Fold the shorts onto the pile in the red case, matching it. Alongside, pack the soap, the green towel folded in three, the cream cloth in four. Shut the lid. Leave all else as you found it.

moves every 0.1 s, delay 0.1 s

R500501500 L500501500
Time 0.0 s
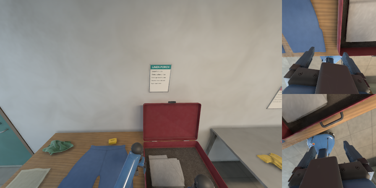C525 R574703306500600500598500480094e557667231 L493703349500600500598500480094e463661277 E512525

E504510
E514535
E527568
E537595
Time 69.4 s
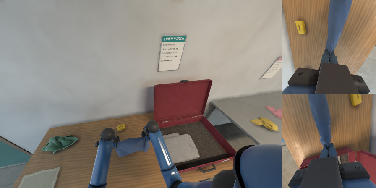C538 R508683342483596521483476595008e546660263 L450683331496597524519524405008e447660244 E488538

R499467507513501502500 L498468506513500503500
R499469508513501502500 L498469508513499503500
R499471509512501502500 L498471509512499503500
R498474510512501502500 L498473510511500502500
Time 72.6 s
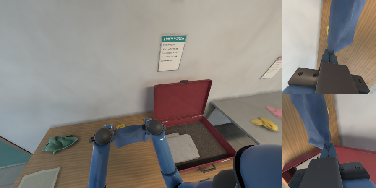C538 R506656350479581555487442580008e545660262 L449656339488581557516559421008e448660244 E488538

hold
hold
B500498500
B500493500
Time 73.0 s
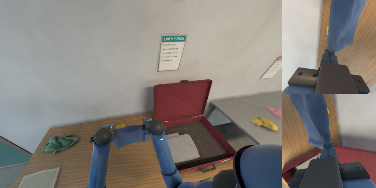C538 R506656350479581555487442580008e545660263 L449656339488581557516559421008e448660244 E488538

B500486500
B500479500
B499473500
B499467500
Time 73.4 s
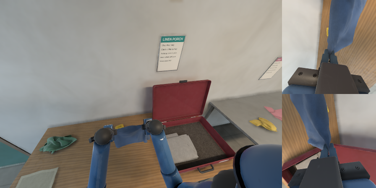C538 R506656350479581555487442580008e548660263 L449656339489581557517559421008e451660244 E488538

B499461500
L501500499 B500457501
B500453501
B499450500
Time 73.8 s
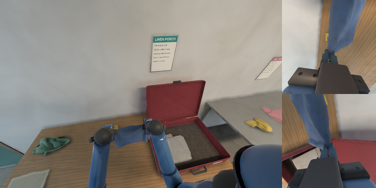C538 R506656350479581555487442580008e548660263 L449656339488581557516559421008e450660244 E488538

B499446500
B499444500
B499442501
B499441501
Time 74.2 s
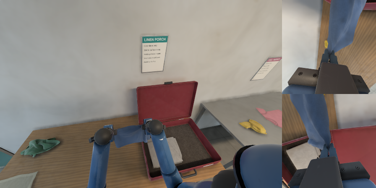C538 R506656350479581555487442580008e548660263 L449656339488581557516559421008e451660244 E488538

B499441500
B499442500
B499443500
B499445501
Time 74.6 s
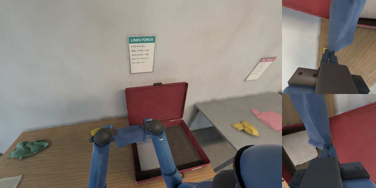C538 R506656350479581555487442580008e548660263 L449656339488581557516559421008e450660244 E488538

B499448500
B499451500
B500455500
B500460501
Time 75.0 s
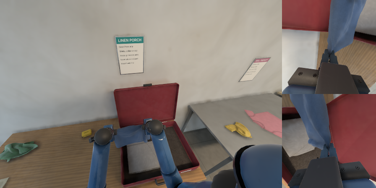C538 R506656350479581555487442580008e547660263 L448656339488581557516559421008e449660244 E488538

B499465500
B499471500
B500477500
B500483500
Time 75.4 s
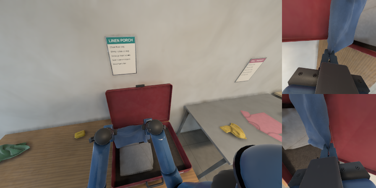C538 R506656350479581555487442580008e545660262 L448656338488581557516559421008e448660244 E488538

B500489500
hold
hold
hold
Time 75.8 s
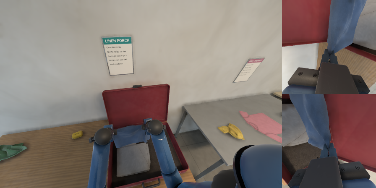C538 R506656350479581555487442580008e544660262 L448656338488581557516559421008e447660243 E488538

hold
hold
hold
hold
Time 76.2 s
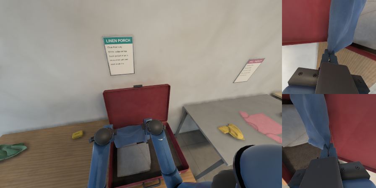C538 R506656350479581555487442580008e545660263 L449656339488581557516559421008e448660244 E488538

hold
hold
R499501501 L499501501
R499503508499500500500 L499503508499500500500
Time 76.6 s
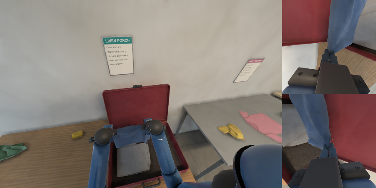C538 R506656350479581555487442580008e545660263 L449656339488581557516559421008e448660244 E488538

R500505516 L499505516
R501507519499500500500 L500507520499500500500
R500508519499500500500 L500508520499500500500
R500509518499500500500 L499509518499500500500
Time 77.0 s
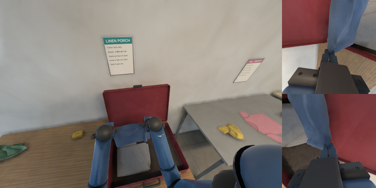C538 R506659357479582554487443581008e543659268 L448659346489582556516557419008e448658250 E488538

R499510516499501499500 L498509517499500500500
R499511515499501499500 L498511515499500500500
R499513514499500500500 L498513514499501500500
R499515513498500500500 L498515513498501500500
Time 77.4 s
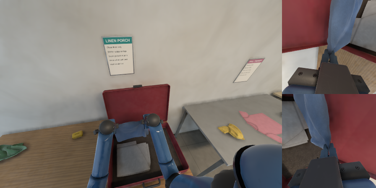C538 R505663365480583552487445582008e542658272 L448663353489584554516555418008e448657254 E488538

R498517512498500500500 L498517512498500500500
R498520511498500500500 L498520511498499499500
R498523510498500499500 L497523510498500499500
R499525507498500499500 L498524507498500500500
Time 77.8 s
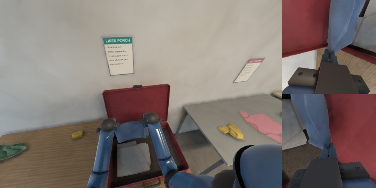C538 R504672370480585549486448584008e541658274 L447672359490586551517552416008e447656257 E488538

R499525504498500500500 L499525504498500500500
R501526499498500500500 L500526499
R502525495 L501525494499500500500
R503520489499500499500 L502520488498500500500
